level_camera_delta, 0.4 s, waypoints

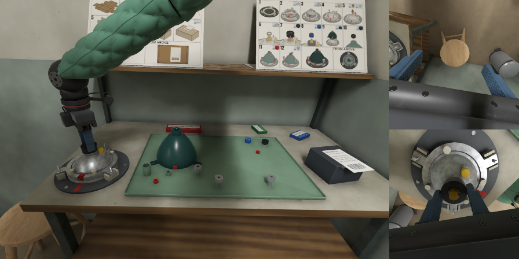R -328 304 487, 0 100 0, 71 0 -70, 45. L -659 105 322, 0 100 0, -100 0 1, 110. Base. Camera 401, 1 44 90, 100 -3 0

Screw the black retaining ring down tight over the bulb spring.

R501501500500604500490 L500500500500500500500 B500500500
